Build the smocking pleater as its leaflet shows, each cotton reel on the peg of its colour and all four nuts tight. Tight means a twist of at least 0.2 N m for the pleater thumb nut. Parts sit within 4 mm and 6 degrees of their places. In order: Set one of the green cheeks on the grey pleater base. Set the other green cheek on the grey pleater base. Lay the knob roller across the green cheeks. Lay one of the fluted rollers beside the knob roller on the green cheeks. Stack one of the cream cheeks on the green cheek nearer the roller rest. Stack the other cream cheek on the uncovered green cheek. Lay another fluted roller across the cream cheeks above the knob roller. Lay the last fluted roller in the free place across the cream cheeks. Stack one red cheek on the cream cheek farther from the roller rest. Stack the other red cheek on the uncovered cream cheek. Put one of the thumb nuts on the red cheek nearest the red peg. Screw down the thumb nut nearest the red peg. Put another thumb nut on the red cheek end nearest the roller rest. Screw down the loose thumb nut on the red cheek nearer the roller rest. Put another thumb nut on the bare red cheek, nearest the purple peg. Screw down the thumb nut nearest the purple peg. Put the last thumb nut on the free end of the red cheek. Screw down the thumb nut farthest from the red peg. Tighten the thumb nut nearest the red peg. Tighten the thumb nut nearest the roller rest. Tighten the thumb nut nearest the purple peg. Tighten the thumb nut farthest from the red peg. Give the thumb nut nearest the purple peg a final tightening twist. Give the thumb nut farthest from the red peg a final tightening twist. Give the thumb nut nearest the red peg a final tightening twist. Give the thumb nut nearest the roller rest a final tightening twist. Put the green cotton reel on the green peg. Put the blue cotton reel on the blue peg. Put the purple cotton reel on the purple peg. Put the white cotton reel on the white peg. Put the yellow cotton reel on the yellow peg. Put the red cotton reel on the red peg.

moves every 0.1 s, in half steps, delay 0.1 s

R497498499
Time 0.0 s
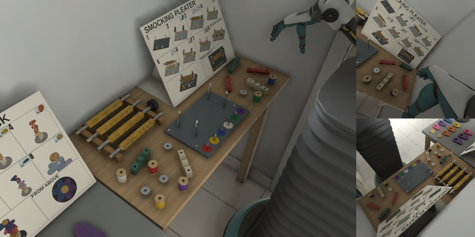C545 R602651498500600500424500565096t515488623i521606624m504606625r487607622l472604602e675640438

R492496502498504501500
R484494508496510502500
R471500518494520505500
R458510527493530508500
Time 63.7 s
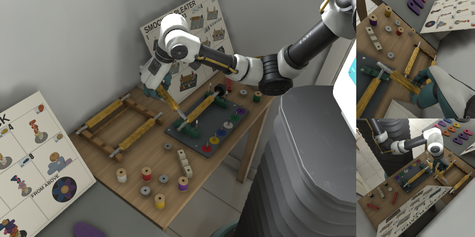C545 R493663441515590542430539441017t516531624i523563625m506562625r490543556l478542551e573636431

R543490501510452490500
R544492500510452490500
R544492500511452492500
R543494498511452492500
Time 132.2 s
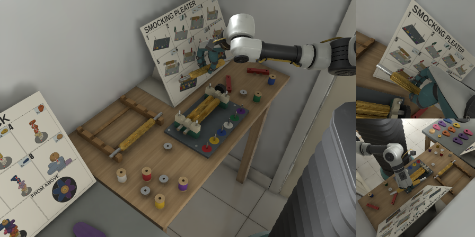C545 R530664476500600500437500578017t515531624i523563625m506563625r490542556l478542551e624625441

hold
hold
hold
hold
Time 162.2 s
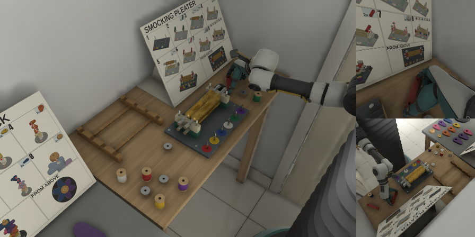C545 R555692492463593502505500600060t515495625i515596626m506543573r490541565l479539559e631637413

Rt500521502i501478501m500500497r500500497l501500498
Rm500500497l500500498
R501496498m500500497r500500497l500500498
Rm500500497r500500497l500500498
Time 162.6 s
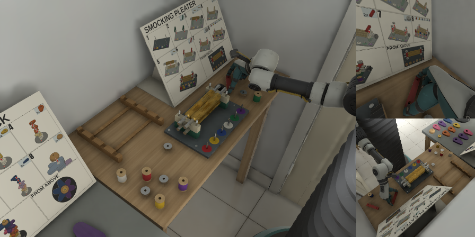C545 R555692492463593501505500600059t515496625i515596626m506543569r490540561l479539555e631637413

R499484497
R500466496500498500500m500500497r500501497l500501498
R493442486500488500500
R487424469500472500500
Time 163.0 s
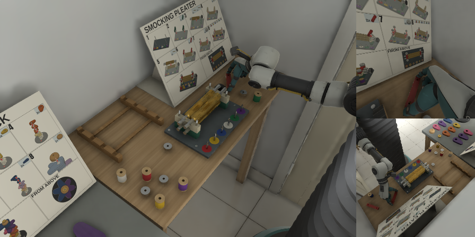C545 R555689492463593501504500600059t515496625i515596626m506543565r490541558l479540553e632637413

R480420455500458500500m500501498r499501499l500501499
R474432448500450500500
R473448445500446500500
R473456447500446500500t501521502m500501499r500501499l500501499
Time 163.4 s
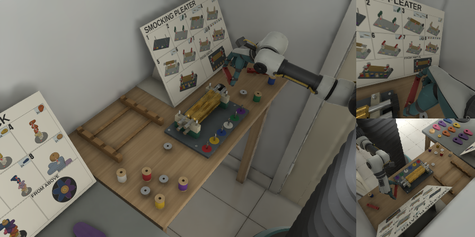C545 R550675483464593491475500597059t515496625i515596626m506544563r490542557l478541551e635638412

R473462447500446500500
R471464446500446500500
R473470445499448502500
R474474448499450502500
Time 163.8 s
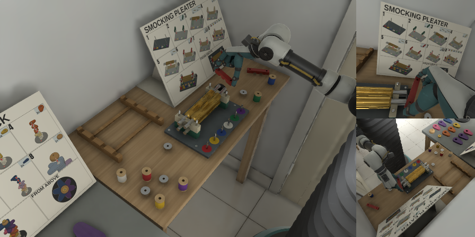C545 R545668472470593478442500581060t515496625i515596626m506545562r490542556l478542551e636638412

R478484454500456500500
R482494462500464500500
R488506473500476500500
R493512486500486500500
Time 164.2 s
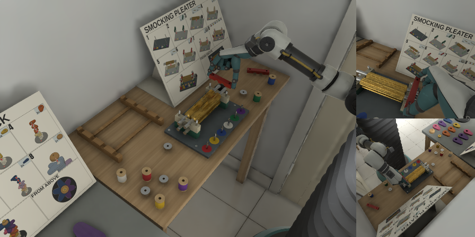C545 R541666464477593471421500562060t515496625i515596626m506545562r490542556l478542551e633637414

R499510493
hold
hold
hold
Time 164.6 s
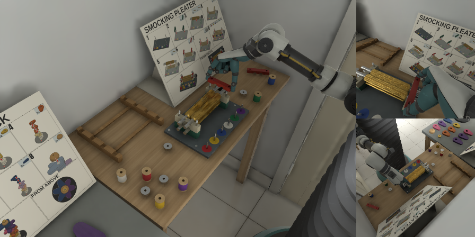C545 R541669463478593470419500559060t515496625i515596626m506545562r490542556l478542551e633637414

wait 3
R498498499499500502500
R496500498497500501500
R496500498496502500500
R496502498495502502500
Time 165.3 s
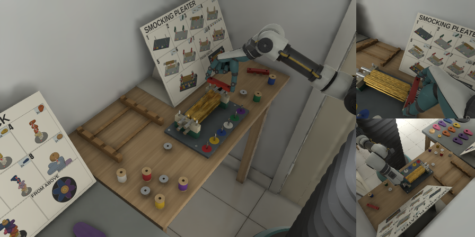C545 R540669463478592469419500559060t515496625i515596626m506545562r490542556l478542551e633637414

R498504499
R500506500
R501506498
R501506498
